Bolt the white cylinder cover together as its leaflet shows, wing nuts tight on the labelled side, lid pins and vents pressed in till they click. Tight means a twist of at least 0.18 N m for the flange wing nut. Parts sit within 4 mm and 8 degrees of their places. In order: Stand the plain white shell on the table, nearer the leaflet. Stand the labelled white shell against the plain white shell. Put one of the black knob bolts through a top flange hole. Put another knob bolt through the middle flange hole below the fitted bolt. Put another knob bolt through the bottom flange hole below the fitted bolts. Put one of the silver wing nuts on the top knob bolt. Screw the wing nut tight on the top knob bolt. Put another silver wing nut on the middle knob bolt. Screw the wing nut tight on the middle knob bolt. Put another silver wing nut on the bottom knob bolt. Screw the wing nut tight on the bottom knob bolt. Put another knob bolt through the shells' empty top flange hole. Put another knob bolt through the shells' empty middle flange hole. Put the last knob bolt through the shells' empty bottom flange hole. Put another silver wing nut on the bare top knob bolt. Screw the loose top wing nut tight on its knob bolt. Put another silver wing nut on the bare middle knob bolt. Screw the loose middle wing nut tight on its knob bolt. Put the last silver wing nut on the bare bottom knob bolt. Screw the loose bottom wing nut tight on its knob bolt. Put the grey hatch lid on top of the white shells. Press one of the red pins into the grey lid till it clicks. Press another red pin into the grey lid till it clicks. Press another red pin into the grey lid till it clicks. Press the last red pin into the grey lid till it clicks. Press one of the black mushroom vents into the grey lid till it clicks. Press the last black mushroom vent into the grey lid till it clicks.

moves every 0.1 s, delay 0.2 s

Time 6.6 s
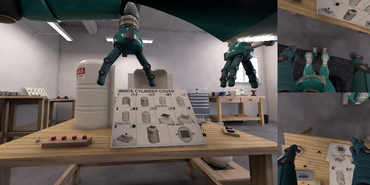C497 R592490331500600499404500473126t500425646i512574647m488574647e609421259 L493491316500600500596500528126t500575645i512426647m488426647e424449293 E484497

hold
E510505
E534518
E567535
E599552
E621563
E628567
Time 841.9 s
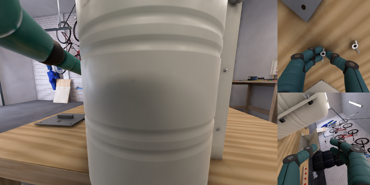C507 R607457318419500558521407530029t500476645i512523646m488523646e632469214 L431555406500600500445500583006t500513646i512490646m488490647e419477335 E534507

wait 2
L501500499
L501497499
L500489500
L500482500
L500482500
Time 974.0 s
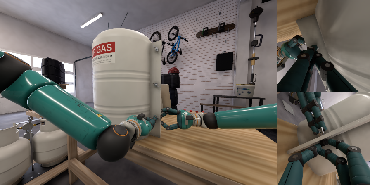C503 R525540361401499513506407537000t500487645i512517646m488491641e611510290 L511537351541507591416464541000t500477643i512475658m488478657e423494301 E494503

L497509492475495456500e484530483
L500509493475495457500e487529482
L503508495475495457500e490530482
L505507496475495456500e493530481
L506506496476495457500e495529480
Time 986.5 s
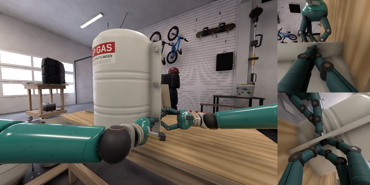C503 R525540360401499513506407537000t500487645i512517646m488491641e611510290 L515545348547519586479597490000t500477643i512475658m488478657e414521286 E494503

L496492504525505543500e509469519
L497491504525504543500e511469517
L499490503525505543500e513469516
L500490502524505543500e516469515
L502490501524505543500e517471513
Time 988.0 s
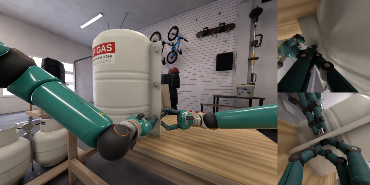C503 R525540360401499513506407537000t500488645i512518646m488491641e611510290 L511537351541508591412476542000t500477642i512475658m488477657e423493302 E494503

L500508493475495457500e484530483
L503508495475495456500e488530483
L505506496475495456500e491529483
L506506496475496457500e492529481
L507503496476496457500e494529480
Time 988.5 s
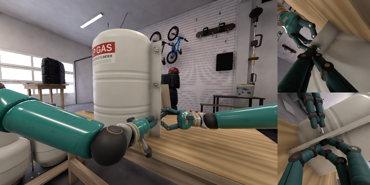C503 R525540360401499513506407537000t500488645i512518646m488491641e611510290 L510542347542516589428566522000t500477642i512475658m488477657e414509294 E494503

L507502496475495457500e497530479
L508501495475495457500e499531477
L508499495476495457500e502531475
L507497496476495457500e504530474
L507495497476495456500e507531472
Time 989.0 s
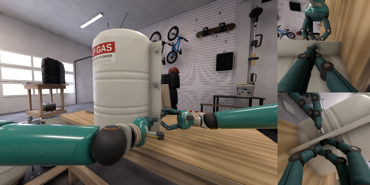C503 R525540360401499513506407537000t500488645i512518646m488491641e611510290 L515544344549520585501597476000t500477642i512475658m488477657e412525282 E494503

L507494497476495457500e511531471
L506493498476496457500e514530469
L504491498475496456500e517529467
L502491499476495457500e521527467
L501491500476495457500e525525466
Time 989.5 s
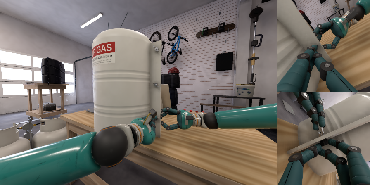C503 R525540360401499513506407537000t500488645i512518646m488491641e611510290 L519542343556515581570545444000t500477642i512475658m488477657e417542267 E494503

L500492502478495461500e526520469
L501495505486497476500
L504499507497499495500
L506504506510502517500
L505508504520504535500
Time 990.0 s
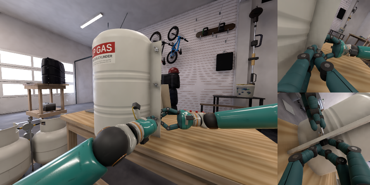C503 R525540360401499513506407537000t500488645i512517646m488491641e611510290 L520537343557508582579466449000t500477642i512475658m488477657e428552253 E494503

L501509503525505543500e477476536
L499509502525505544500e476472536
L497507502525505543500m500508499e480470534
L495506503525505543500m500508499e484468533
L494505504525505543500e488468531
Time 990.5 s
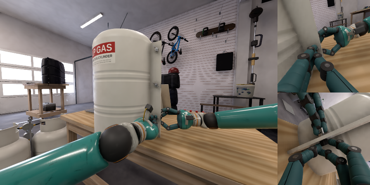C503 R525540360401499513506407537000t500488645i512517646m488491641e611510290 L521541345556514582575533443000t500477642i512475658m488477657e421543267 E494503

L493504504525505544500e491467530
L492502505525505544500e494466528
L492501505525505544500e497466526
L492499505525505544500e500466525
L492497506525505544500e503467523
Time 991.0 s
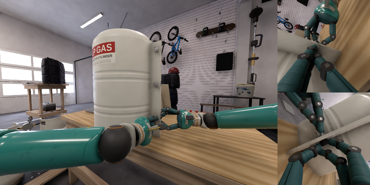C503 R525540360401499513506407537000t500488645i512518646m488491641e611510290 L517545347551519584513595471000t500477642i512475658m488478657e414526282 E494503

L493495505525505543500e505468520
L494493505525505544500e508468519
L495492505525505544500e510468518
L497491504525505543500e512469517
L499490503525505543500e514469516
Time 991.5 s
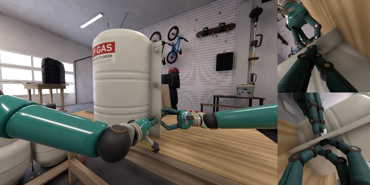C503 R525540360401499513506407537000t500488645i512518646m488491641e611510290 L513544350543517588435574517000t500477643i512475658m488479657e416509294 E494503

L500489502525505543500e516470514
L502489501525505543500e519470512
L504491500523504540500e519473510
L504494500514503524500e514483506
L503498500504501508500
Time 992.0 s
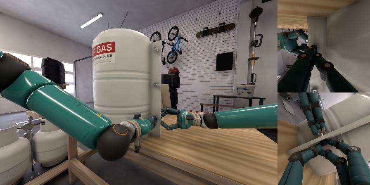C503 R525540360401499513506407536000t500488645i512518646m488491641e611510290 L511538351541509591410489542000t500477642i512474658m488479657e423493302 E494503

hold
hold
L499504497489498481500
L497507493479496462500e480527490
L496509491475495456500e479530488
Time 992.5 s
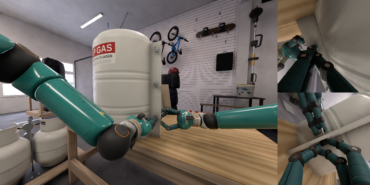C503 R525540360401499513506407536000t500488645i512518646m488491641e611510290 L511537351541507591416464541000t500477642i512474658m488479657e427488303 E494503

L496509491475495456500e479530486
L499509493475495457500e483530485
L503507496475495458500e487529484
L506506496475495457500e490529483
L506505496476495457500e491529482
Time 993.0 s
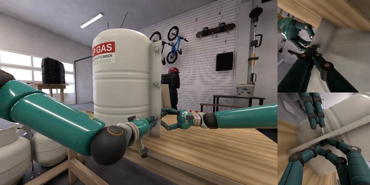C503 R525540360401499513506407537000t500488645i512518646m488491641e611510290 L510541347542515590419550529000t500477642i512475658m488477657e416503297 E494503

L507504496476496457500e493529481
L508503496475496456500e495530479
L508500496475495457500e498531478
L508499495475495457500e500531477
L507497496476495457500e502531475
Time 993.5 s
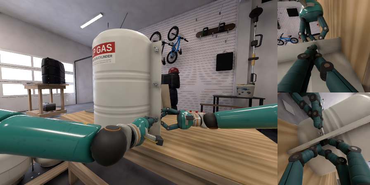C503 R525540360401499513506407537000t500488645i512518646m488491641e611510290 L514544345548520585485598486000t500477642i512475658m488477657e412519287 E494503

L507495497476495457500e506532472
L506494497476495457500e509531471
L506493497475495456500e512531469
L504492498475495456500e516530468
L503491500476495457500e519529466
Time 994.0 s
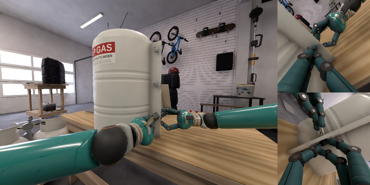C503 R525540360401499513506407537000t500488645i512518646m488491641e611510290 L518542343555517582559561448000t500477642i512475658m488477657e414536273 E494503

L501491501476495457500
L500492502477495459500e531527461
L501495504486497475500e525516475
L504499506498499495500e511503497
L505504507511502518500
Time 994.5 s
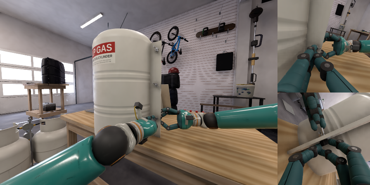C503 R525540360401499513506407537000t500488645i512518646m488491641e611510290 L520537343557508582580472447000t500477642i512475658m488477657e427552254 E494503

L505508505522504537500
L502509503526505545500e476475537
L499509501526505546500e476470538
L496508502526505546500e479467536
L494507503527505546500e483466534
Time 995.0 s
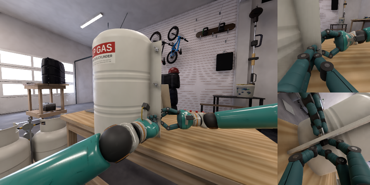C503 R525540360401499513506407537000t500488645i512518646m488491641e611510290 L522540345557512581580517442000t500477642i512475658m488477657e423546263 E494503

L493505504527505546500
L492503505524505543500
L494501504515503527500
L497499502506501510500
hold
